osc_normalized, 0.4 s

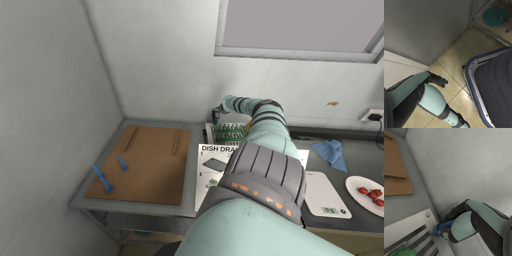R 301 -781 921, 2 1 -100, 80 -60 1, 9, tips 13 28 104, 18 48 105, 4 50 105. L 86 275 537, -56 -40 -73, -67 -29 68, 81, tips 13 10 103, 18 -89 104, 3 -90 105. Base. Head -58 41. Camera 49 -73 1499, 38 -65 -66, -85 -52 2

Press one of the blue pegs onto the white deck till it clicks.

[-0.002, 0.007, -0.091, 0.000, 0.000, 0.000, 1.00, 0.000, 0.020, -0.008, 0.003, -0.010, -0.002, 0.000, 0.000, 0.000, -0.001, 0.003, -0.001, 0.000, 0.000, 0.000, -1.00, 0.000, 0.000, 0.000, 0.000, 0.000, 0.000, 0.000, 0.000, 0.000, 0.000, 0.000, 0.000, 0.000, 0.000]
